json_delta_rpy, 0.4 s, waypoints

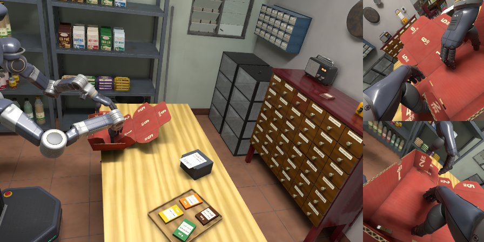R 566 -45 837, 1 2 -100, 5 100 2, 85, tips 15 -3 124, 21 97 125, 4 96 125, -13 97 121, -28 98 106. L 537 119 885, 14 -2 -99, -98 14 -14, 66, tips 14 -6 124, 21 -87 125, 4 -87 125, -13 -88 122, -28 -89 109. Base. Camera 506 -1276 1727, 28 81 -51, 96 -24 15

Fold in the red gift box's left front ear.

{"right": {"position": {"x": -0.7, "y": -1.7, "z": -14.6}, "rotation": {"roll": -2.2, "pitch": 0.9, "yaw": 0.0}, "grip": 0.89, "thumb": {"thumb_x": -1.9, "thumb_y": 3.8, "thumb_z": 0.7}, "index": {"index_x": 0.8, "index_y": -0.4, "index_z": -0.1}, "middle": {"middle_x": -2.0, "middle_y": 9.0, "middle_z": 1.0}, "ring": {"ring_x": 0.0, "ring_y": 0.2, "ring_z": 0.0}, "little": {"little_x": 0.1, "little_y": 0.2, "little_z": 0.1}}, "left": {"position": {"x": -18.8, "y": -52.8, "z": -13.2}, "rotation": {"roll": 0.5, "pitch": 4.9, "yaw": 0.0}, "grip": 0.67, "thumb": {"thumb_x": 1.0, "thumb_y": -1.0, "thumb_z": 0.1}, "index": {"index_x": 0.0, "index_y": 0.5, "index_z": 0.0}, "middle": {"middle_x": 0.0, "middle_y": 0.2, "middle_z": 0.0}, "ring": {"ring_x": 0.0, "ring_y": 0.2, "ring_z": 0.0}}, "base": {"forward": 0.1, "left": 0.0, "turn_left": 0.0}}
